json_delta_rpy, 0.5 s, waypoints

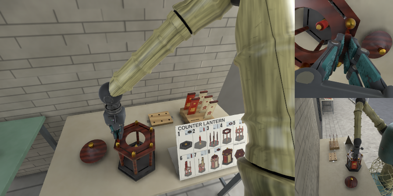R 547 10 252, -1 1 -100, 27 96 1, 11. Base. Head -15 37. Camera 134 -23 763, 77 -21 -61, -26 -97 0

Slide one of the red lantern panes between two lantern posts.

{"arm": {"position": {"x": -0.8, "y": -1.1, "z": -5.1}, "grip": 0.00}}
